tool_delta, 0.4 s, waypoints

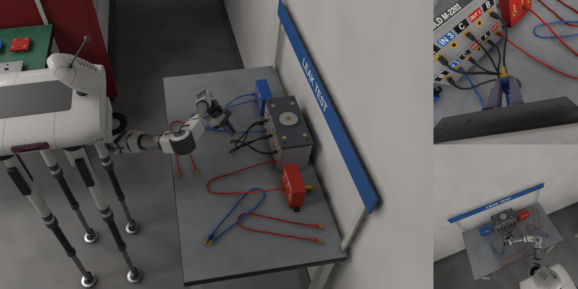R 53 1487 1330, 58 74 -34, -49 -1 -87, 16. Base. Camera 1621, -1 76 64, 100 2 0

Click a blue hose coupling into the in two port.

R506406475536503462484 B500500500
